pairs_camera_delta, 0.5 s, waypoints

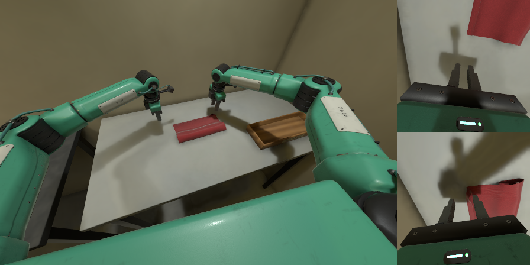R 96 -159 797, -4 57 82, 34 78 -53, 41. L -212 -83 703, -3 58 81, 34 77 -54, 17. Base. Head -13 50. Camera 584, 0 -64 -77

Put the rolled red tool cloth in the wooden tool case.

R: position x=-50 y=+68 z=-72 rotation rx=-3.7 ry=+1.1 rz=-0.9 grip=+47 | L: position x=-45 y=+27 z=-68 rotation rx=-3.8 ry=+1.1 rz=-0.9 grip=+13 | base forward=+0 left=+0 turn_left=+0.0
